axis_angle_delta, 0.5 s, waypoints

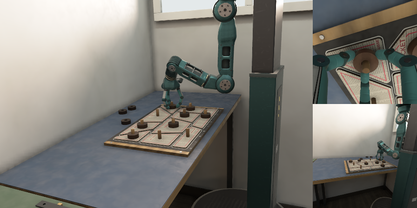R 359 41 853, 0 0 -100, -75 66 0, 45, tips 0 -30 152, 27 16 152, -26 15 152. Base. Camera -350 1371 1287, 50 -82 -27, -86 -50 -6

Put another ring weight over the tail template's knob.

position: 1.3 0.3 4.5; rotation: -0.03 -1.00 0.03 0.5; gripper: 6.3; thumb: 0.0 -0.9 0.0; index: 0.7 0.4 0.0; middle: -0.8 0.5 0.0
base: 0.0 0.0 0.0
